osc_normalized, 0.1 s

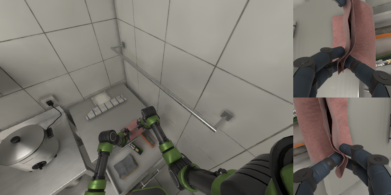R 577 -24 372, 48 38 -79, 69 39 61, 0, tips 0 -6 146, 12 4 148, -12 5 147. L 521 75 367, 70 -26 -67, -71 -40 -58, 0, tips 0 7 145, 12 -4 147, -12 -4 148. Base. Head -8 48. Camera 111 -11 1195, 66 -9 -74, -14 -99 0

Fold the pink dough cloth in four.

[0.031, 0.020, -0.033, -0.016, 0.026, 0.000, 0.99, 0.000, 0.000, 0.000, 0.000, 0.000, 0.000, 0.000, 0.000, 0.000, 0.036, 0.014, -0.026, -0.020, 0.043, 0.001, 1.00, 0.000, 0.000, 0.000, 0.000, 0.000, 0.000, 0.000, 0.000, 0.000, 0.000, 0.000, 0.000, 0.000, 0.000]
